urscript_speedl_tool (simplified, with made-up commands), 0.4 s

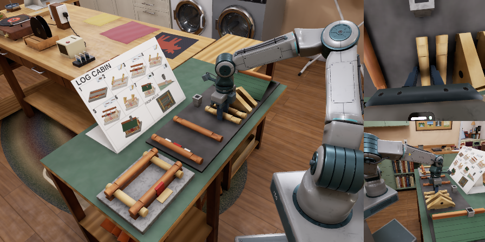R 126 695 863, 0 100 0, 61 0 79, 33. Camera 721, -4 64 77, 100 6 0

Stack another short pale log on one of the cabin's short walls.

speedl(in_tool([0.002, 0.000, 0.000, 0.00, 0.00, 0.00]), a=5)
rq_move(255)
